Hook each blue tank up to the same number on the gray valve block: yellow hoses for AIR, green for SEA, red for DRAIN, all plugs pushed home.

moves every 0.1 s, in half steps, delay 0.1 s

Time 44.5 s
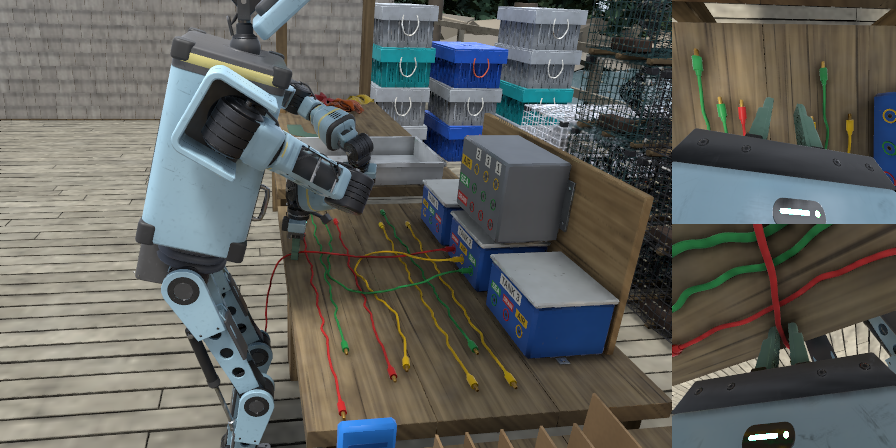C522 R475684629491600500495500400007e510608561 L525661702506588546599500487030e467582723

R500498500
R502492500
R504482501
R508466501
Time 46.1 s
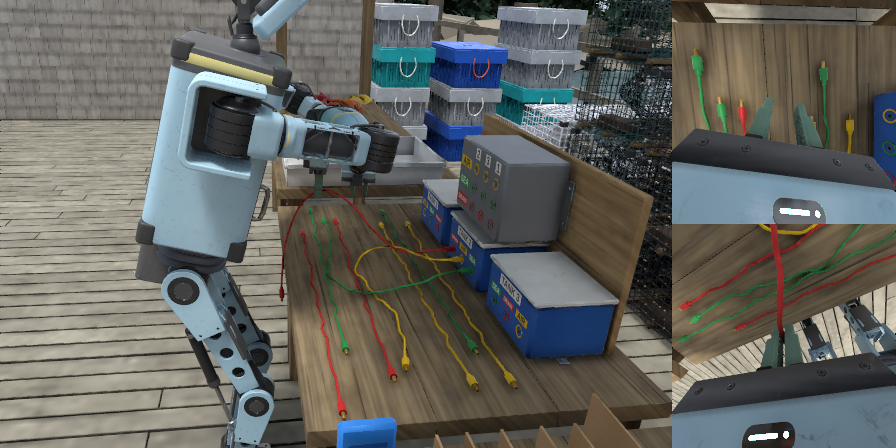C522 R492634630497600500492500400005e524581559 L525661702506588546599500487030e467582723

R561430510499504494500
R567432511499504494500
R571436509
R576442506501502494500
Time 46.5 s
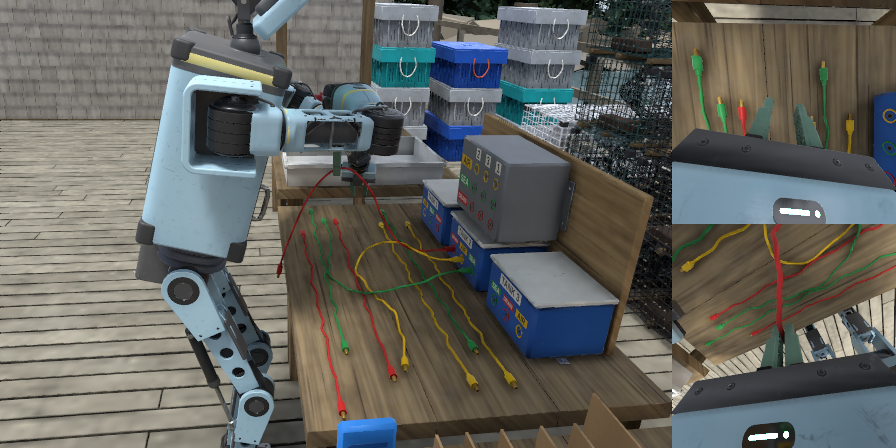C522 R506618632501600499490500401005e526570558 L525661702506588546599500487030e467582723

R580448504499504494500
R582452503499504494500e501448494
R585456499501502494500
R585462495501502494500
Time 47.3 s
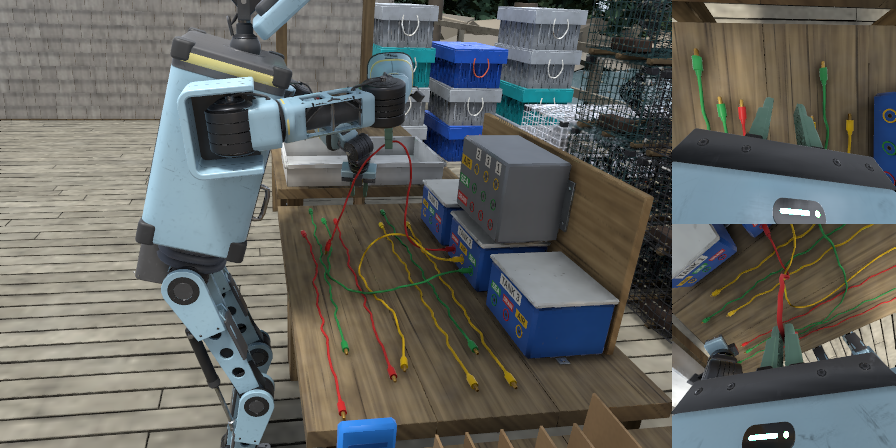C522 R541599632508600499485500401005e527555557 L525661702506588546599500487030e467582723

R541492493501502496500
R529496494
R517498496500500498500
R506498499
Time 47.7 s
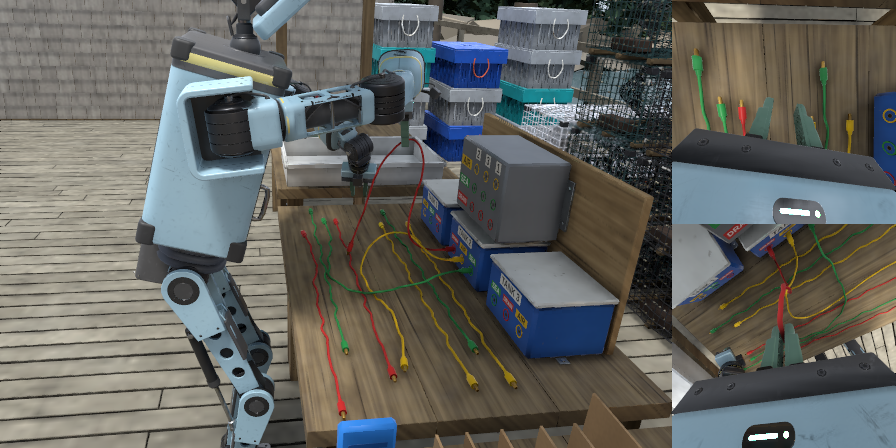C522 R551597630510600498484500401005e526554557 L525661702506588546599500487030e467582723

hold
R500500500
hold
hold
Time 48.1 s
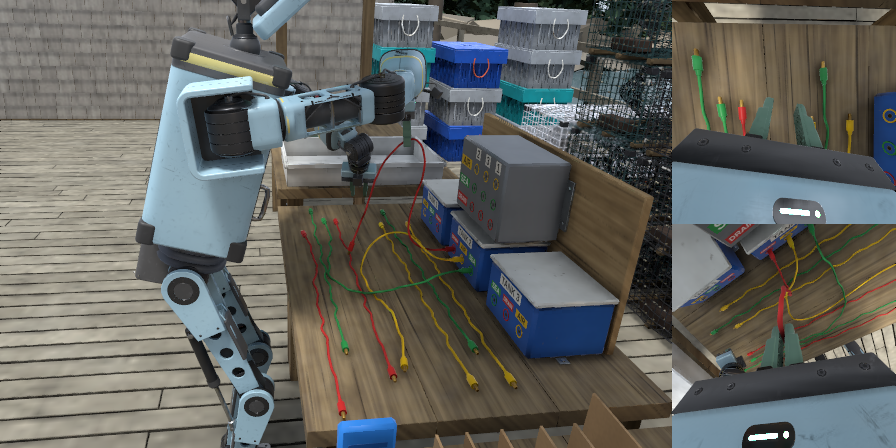C522 R552597630510599499484500401005e526553557 L525661702506588546599500487030e467582723

hold
R504498499
R509496495
R518494488
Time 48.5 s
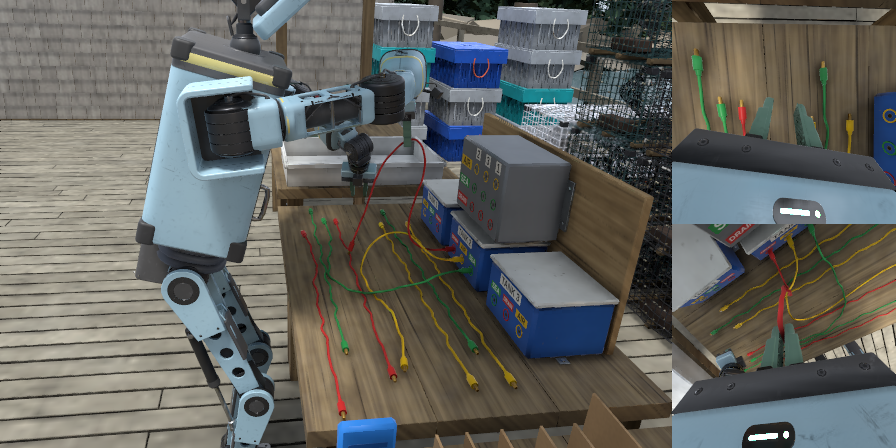C522 R552597630510599499484500401005e526553557 L525661702506588546599500487030e467582723

R527492479500502498500
R534490470
R539492461
R545498447498502498500
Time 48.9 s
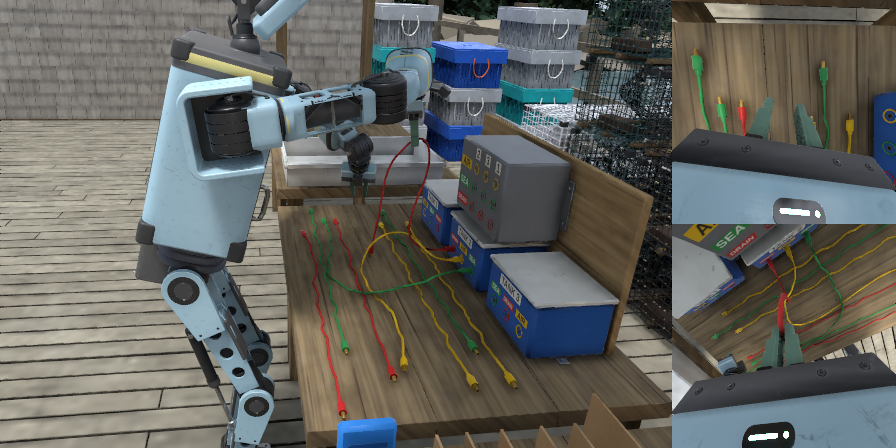C522 R558595625511599499484500401005e527553554 L525661702506588546599500487030e467582723

R547506436
R538520428
R528536423500502500500
R521548420
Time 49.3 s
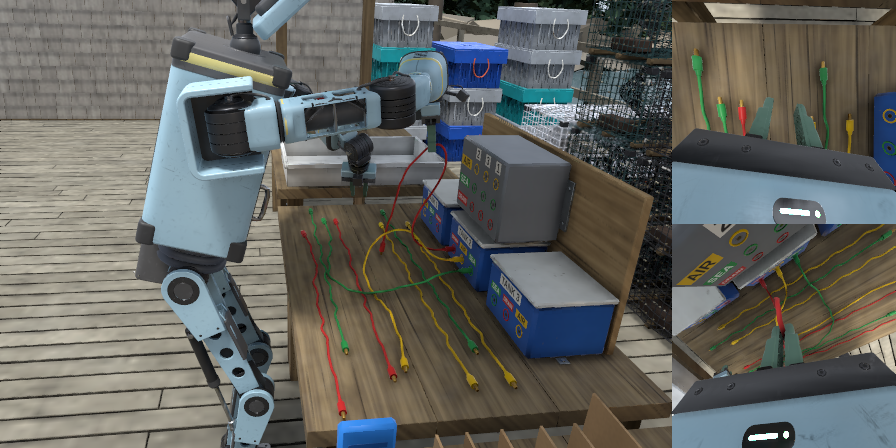C522 R567596612512599498483500401005e531554543 L525661702506588546599500487030e467582723

R514554425498502498500
R509558429
R507562428500502500500
R505564430500504500500
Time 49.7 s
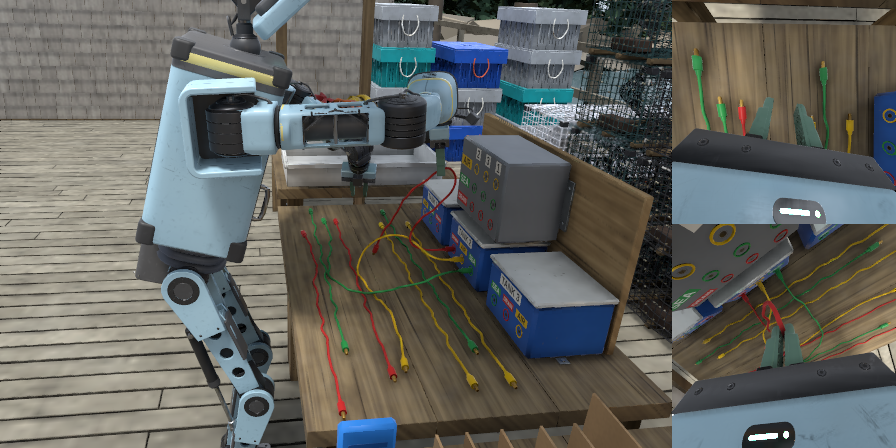C522 R571608595513599497481500402005e534560525 L525661702506588546599500487030e467582723

R505566432
R505568432498502498500
R503568434
R503568434500502498500
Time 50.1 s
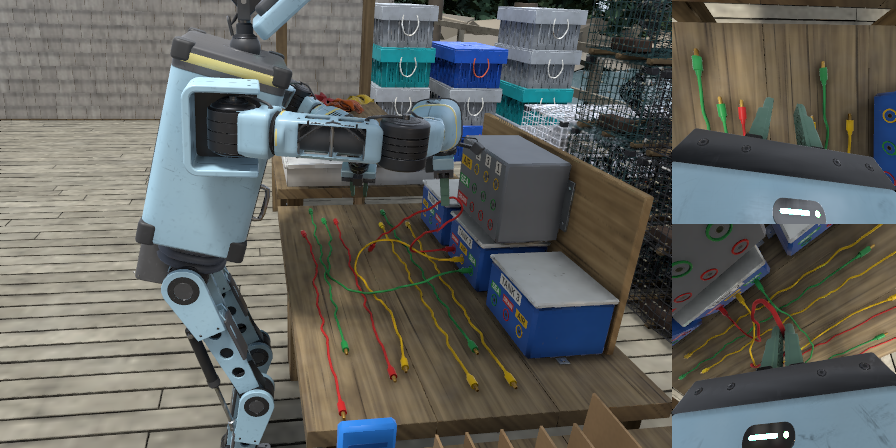C522 R573623580514599497479500402005e533568511 L525661702506588546599500487030e467582723

R504568436500502498500
R504572438
R502572440500502498500
R504572440
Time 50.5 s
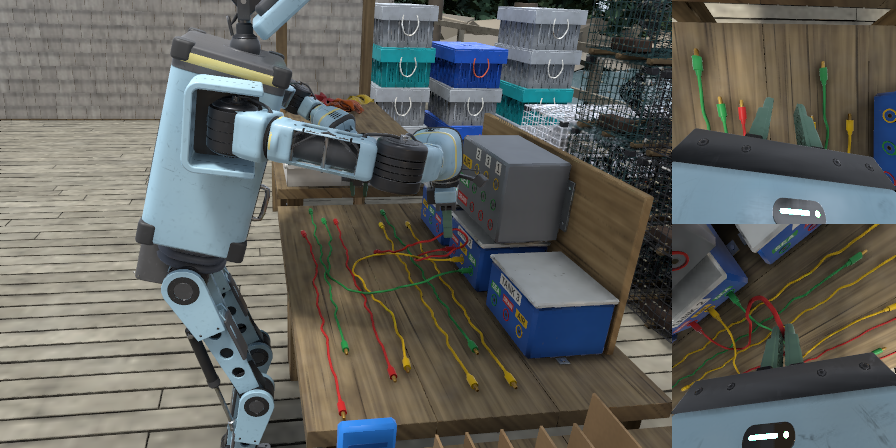C522 R573638566515599497478500402005e530575499 L525661702506588546599500487030e467582723

R504572442498502498500
R504574442
R504574442
R504574442
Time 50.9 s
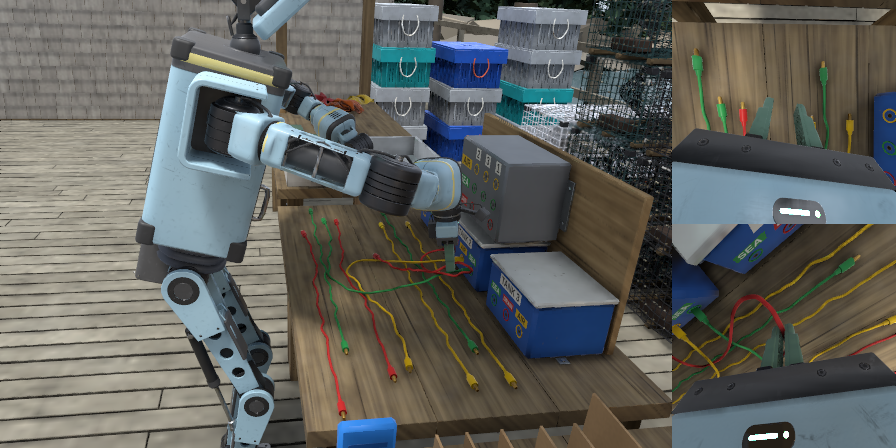C522 R574655553517599496476500403005e525582491 L525661702506588546599500487030e467582723

R503574444
R503570446
R502564454
R503552464
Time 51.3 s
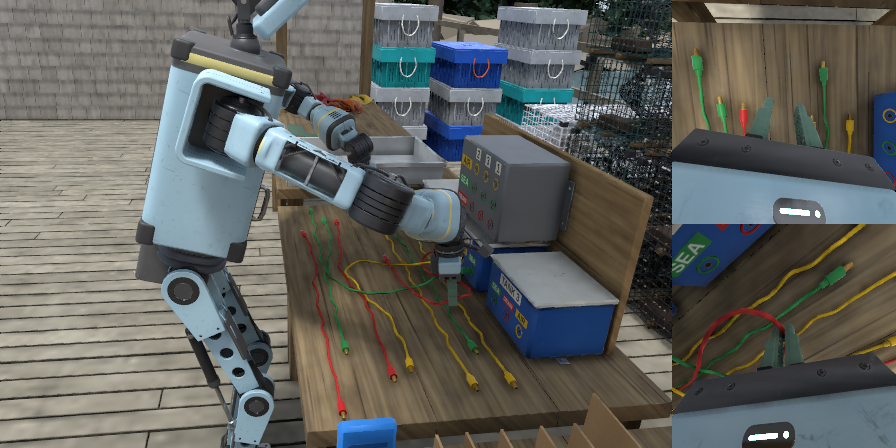C522 R575671540517599496476500403005e521589487 L525661702506588546599500487030e467582723

R502540472
R503526480
R502516488
R501506496
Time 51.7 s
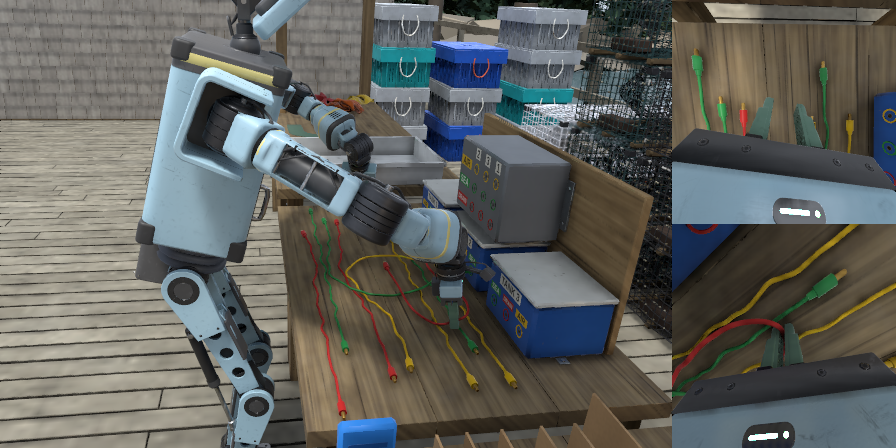C522 R576681534517598496476500403005e519592485 L525661702506588546599500487030e467582723

R498504498500500500525
hold
R500500500
hold
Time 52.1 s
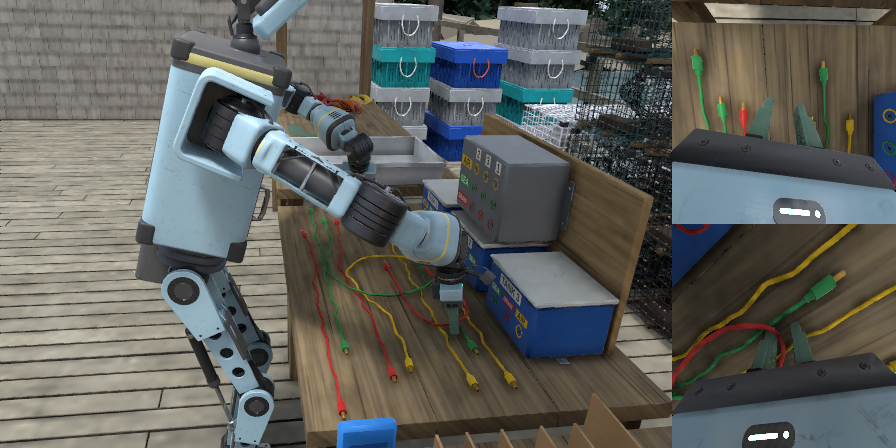C522 R576682533517598496476500403028e519593485 L525661702506588546599500487030e467582723

R500496502
R500484500
R498470498500502500500
R489452489500506498500
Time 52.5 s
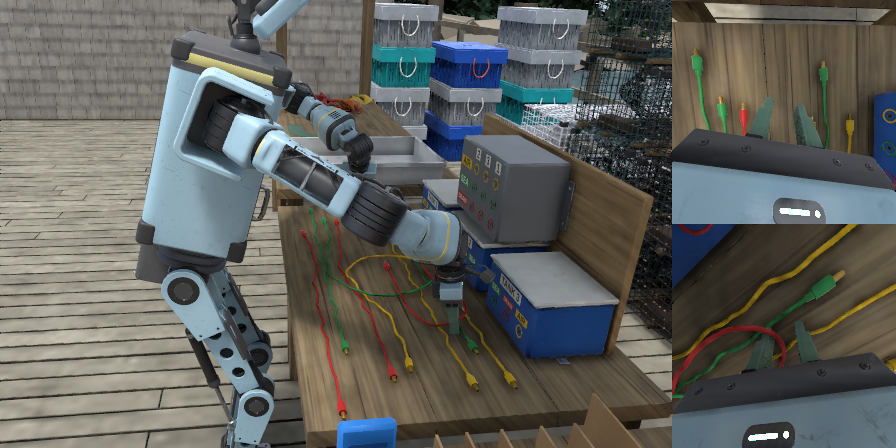C522 R576680533517598496476500403030e519592485 L525661702506588546599500487030e467582723

R481440479498510498497
R475446473495520495500
R474460470493530495500
R470474468491534495500 L500500500
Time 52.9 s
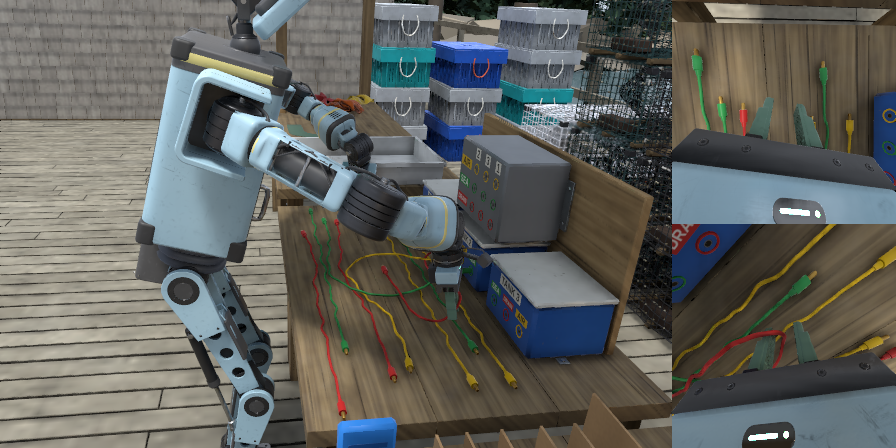C522 R572669529519598493468499405027e516586477 L525661702506588546599500487030e467582723

R468478466491534493500
R467484461491534493500
R465488459491536493500
R463492459491536493500
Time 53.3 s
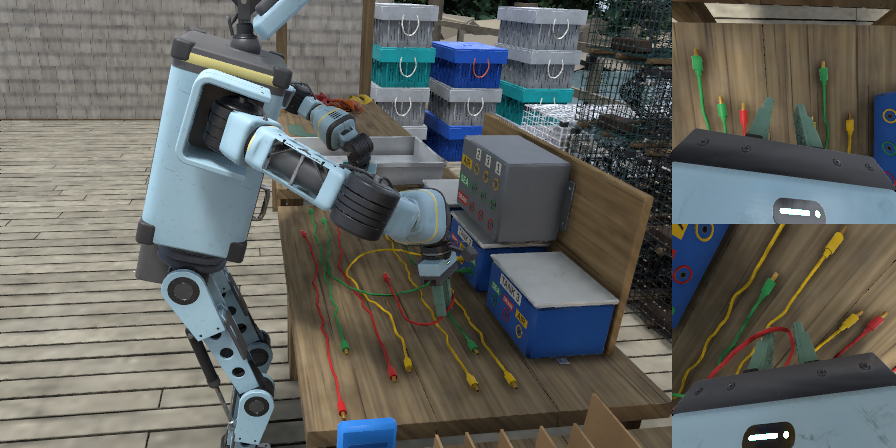C522 R565664522520596481444496417027e513584472 L525661702506588546599500487030e467582723

R463494459491536493500
R463496459493534493500
R461498461493534495500e486494482
R461500463491534495500 Le506494499
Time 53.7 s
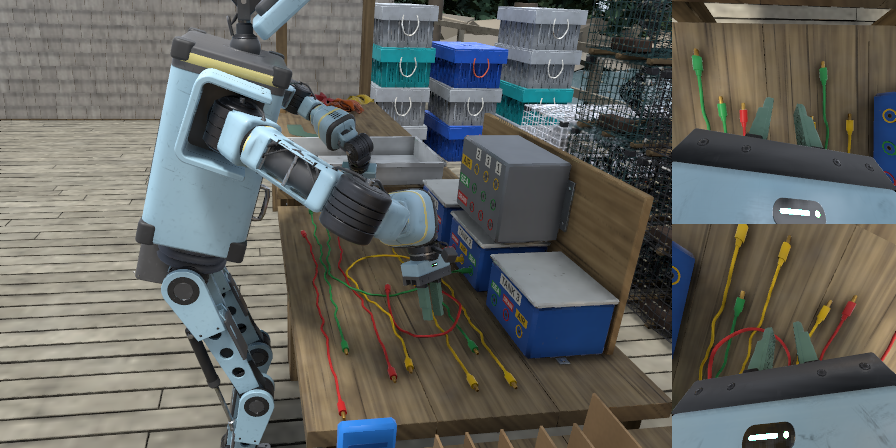C522 R557662513519594471424495435027e508584467 L525661702506588546599500487030e467582723

R463500463491534493500
R463502463491536493500
R463506463491536493500
R463506463493534493500
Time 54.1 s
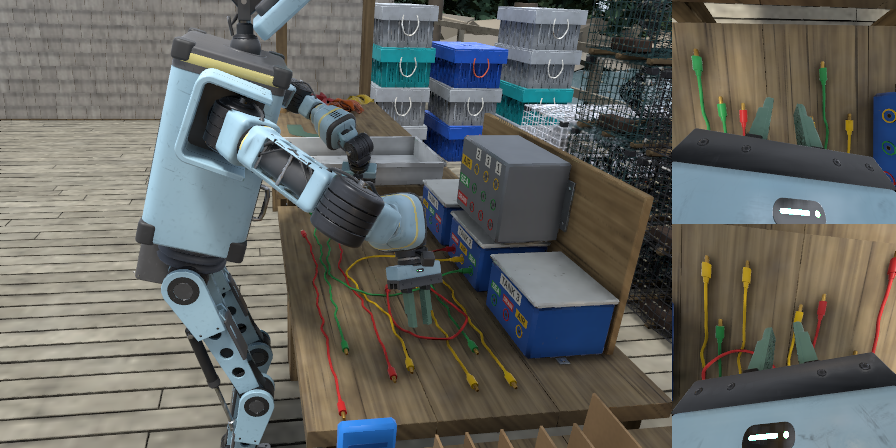C522 R549662504514590460409496458027e505584464 L525661702506588546599500487030e468581723

R463510463493532493500
R462518465493530495500
R462526467493526495500
R468538470496516497500
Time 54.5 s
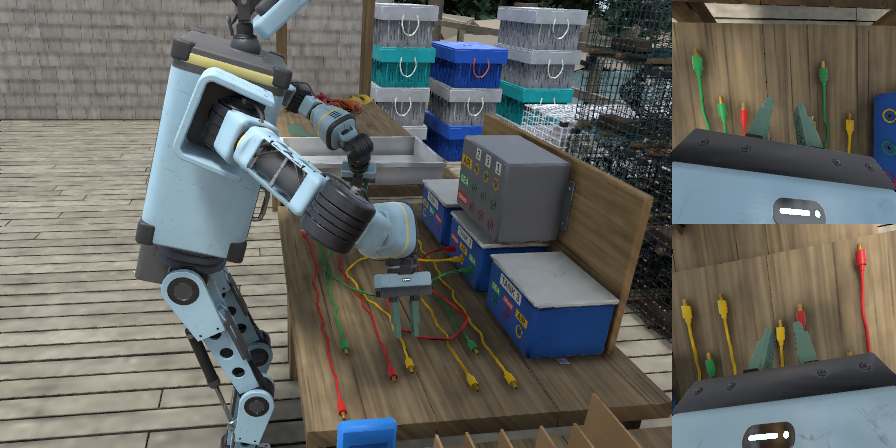C522 R540665496508588452402499482027e501585461 L525661702506588546599500487030e468581723

R477544479
R487536488500500500500
R497524496
R498512500
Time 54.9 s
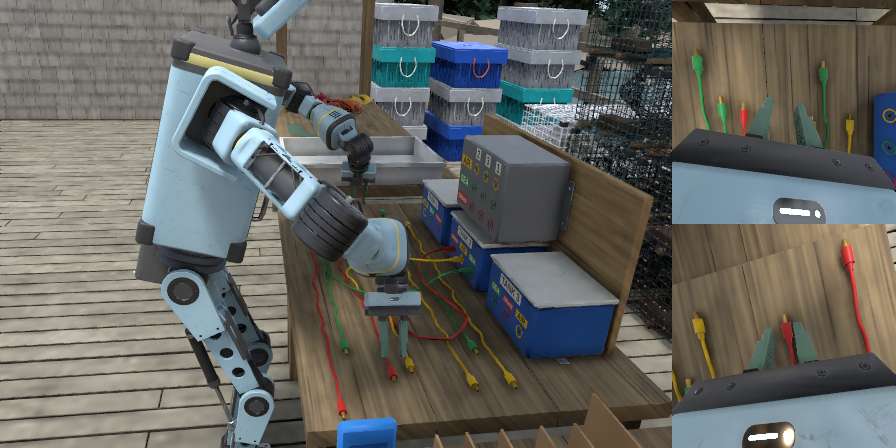C522 R535673491505587450401500490027e499588460 L525661702506588546599500487030e468581723

R500504500
hold
hold
hold
L502500486500500500506
